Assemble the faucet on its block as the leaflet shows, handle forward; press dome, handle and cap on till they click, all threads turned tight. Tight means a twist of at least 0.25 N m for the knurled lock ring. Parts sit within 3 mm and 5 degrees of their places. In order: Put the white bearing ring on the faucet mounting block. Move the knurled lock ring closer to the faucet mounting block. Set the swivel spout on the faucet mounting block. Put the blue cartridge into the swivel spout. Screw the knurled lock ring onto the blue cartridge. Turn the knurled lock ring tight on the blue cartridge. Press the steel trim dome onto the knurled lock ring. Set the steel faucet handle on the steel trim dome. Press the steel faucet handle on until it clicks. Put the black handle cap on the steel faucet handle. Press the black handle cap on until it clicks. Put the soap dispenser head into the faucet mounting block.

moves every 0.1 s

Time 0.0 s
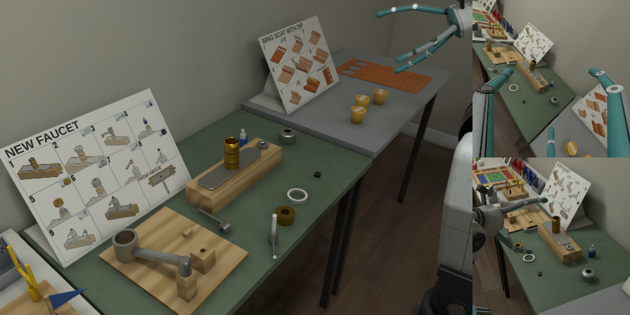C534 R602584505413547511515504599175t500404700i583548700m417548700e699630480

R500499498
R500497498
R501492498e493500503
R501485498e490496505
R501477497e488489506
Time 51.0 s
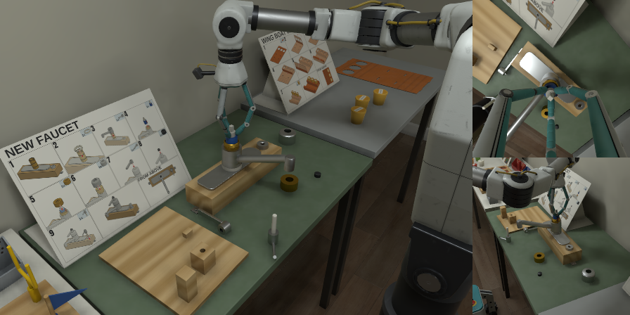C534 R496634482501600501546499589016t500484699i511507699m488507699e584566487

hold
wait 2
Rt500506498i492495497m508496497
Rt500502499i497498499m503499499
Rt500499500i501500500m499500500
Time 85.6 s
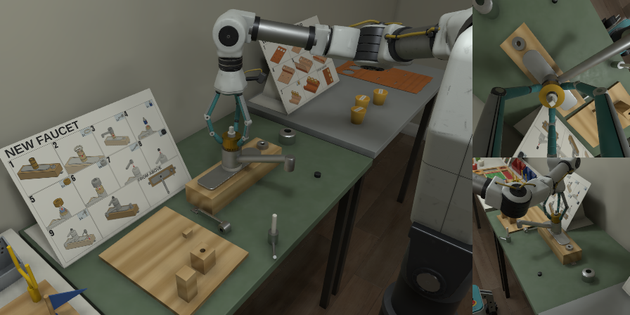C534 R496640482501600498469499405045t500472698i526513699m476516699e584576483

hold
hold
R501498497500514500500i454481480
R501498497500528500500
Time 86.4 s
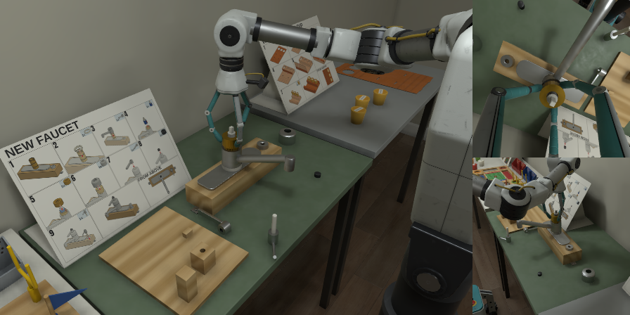C534 R496640482500600498433499426045t500473698i528510699m478521698e585578483

R500498497500509500500i451489480m534464481
Ri450491480m533463481
Rt500530490m533462481
Ri450492481
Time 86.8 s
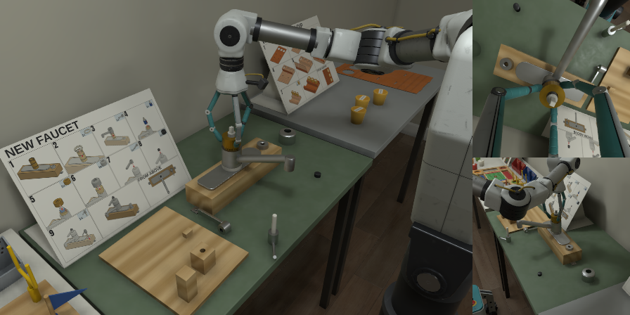C534 R496640482500600498428499430045t500473698i528511699m478520698e585578483

R500498497500504500500i449493481m532461481
R500498497500517500500i449493480m533460480
R500498497500530500500
R500498497500530500500i448494480
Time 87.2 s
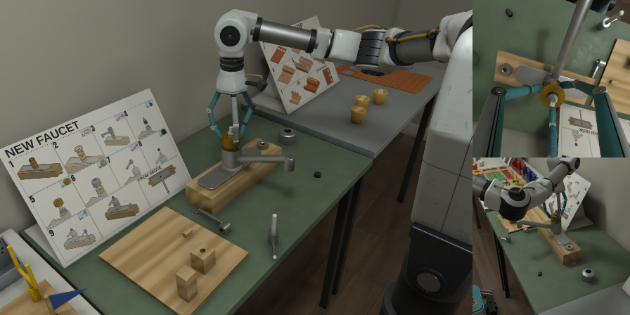C534 R496640482500600498421499439045t500473698i528510699m476518699e585579482

Rt501530491i447496480m533462481
Rt501530491i449500481m533459481
Rt501529491i449503481m531457480
Rt501528491i450505482m529456481
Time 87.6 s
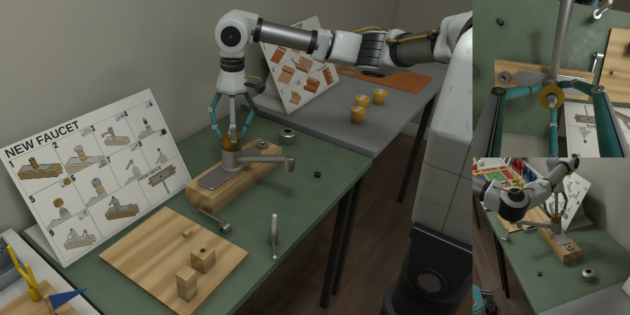C534 R497640481500600498412499452044t500473698i527506698m476520699e585580482

Rt501527492i451506483m528455481
Rt501521494i462500488m527468487
Rt500507499i488499498m508489498
R499497499t500499500i501500500m499500500
Rt500499500i500501500m498500500
Rt500499500i500503500m497500500
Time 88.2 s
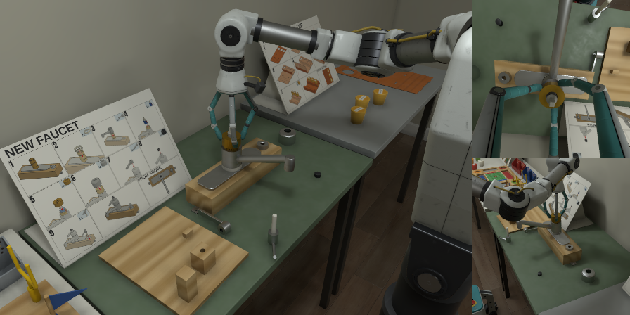C534 R496640481499600498411499454049t500470698i530506699m475522699e585580482

Rt500499500i500503500m498500500
Rt500495500i504507500m495501500
Rt500491500i505510500m494500500
Rt500493501i504509501m495498501
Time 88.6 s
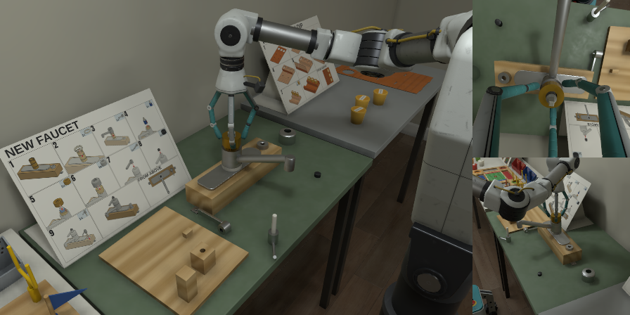C534 R496639481499600498411499454059t500465698i533513699m470522699e585580482

R500495499i501505501m497498501
R500477499t500494501i504505501m494501501
R501458500m495502500
R509457506505496502500i503503500
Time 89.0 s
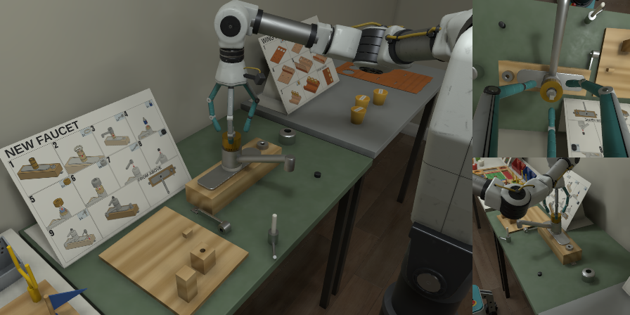C534 R496632481499600498411498454074t500456700i538521700m463522700e585578483

R518471513509492503500
R526490521514488504500
R531502525516486505500m499499500
R532510527518485505500
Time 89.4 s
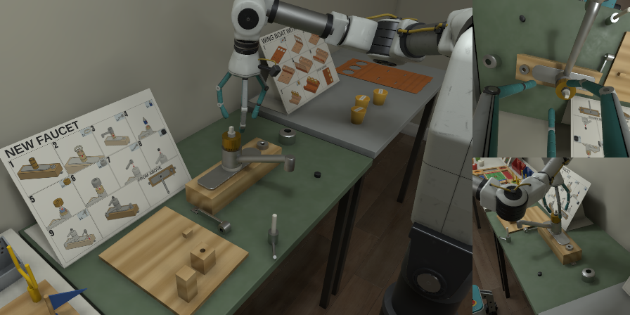C534 R504629489493599512417502444075t500456700i538522700m462522700e593574486

R533512527519485504500
R533514527519485503500
R532515527519485502500
R532516527520485502500
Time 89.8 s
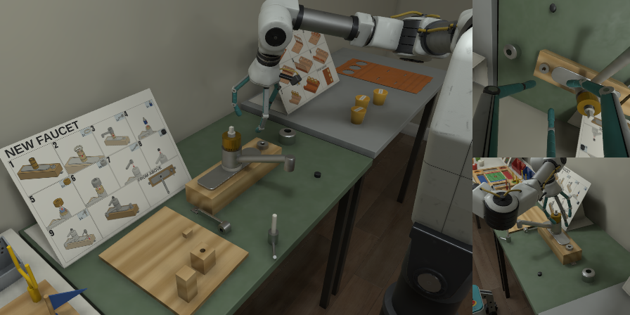C534 R513633500486594531428511432075t500456700i538522700m462522700e609573488

R532516527520485501500
R532516527521485501500
R532517528520486500500
R534518531519485498500
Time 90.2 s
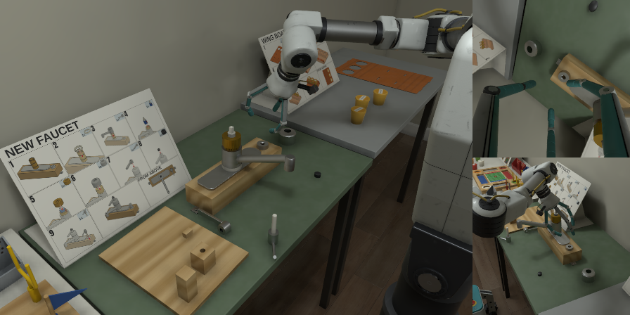C534 R523638510479585548439527426075t500456700i538522700m462522700e625570487

R537520534516485495500
R540522539513483492500
R543524542509482490500
R545526545507481488500
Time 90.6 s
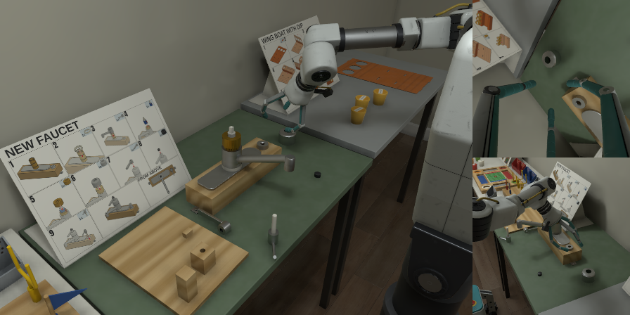C534 R535645524476580555456542420075t500456700i538522700m462522700e637566485

R544527544506482488500
R535523535505485490500
R524517524504489493500
R514510513
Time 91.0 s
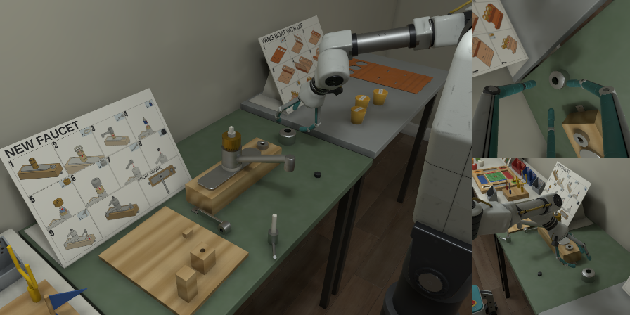C534 R545653535476580555474549417075t500456700i538522700m462522700e645562483

R506505505501497498500
hold
hold
hold
R500498499
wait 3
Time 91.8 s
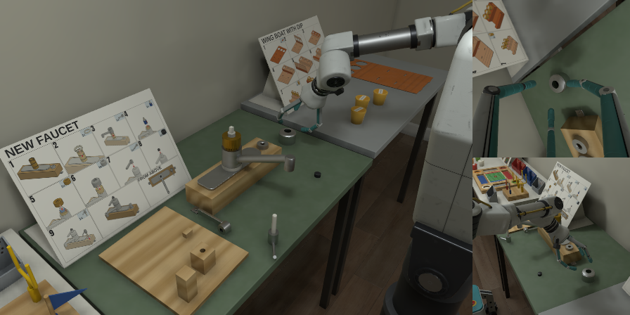C534 R546654536476580555476550417075t500456700i538522700m462522700e646562483

R498499503494500497500
R496499508487500494500
R494502512481500492500
R493506513479500491500
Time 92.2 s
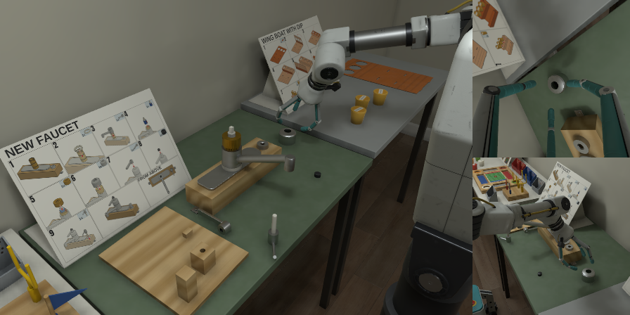C534 R546655538480586547478543412075t500456700i538522700m462522700e643563484

R493509513479500491500
R493511512479500491500
R494513511478500492500
R494514510478500492500
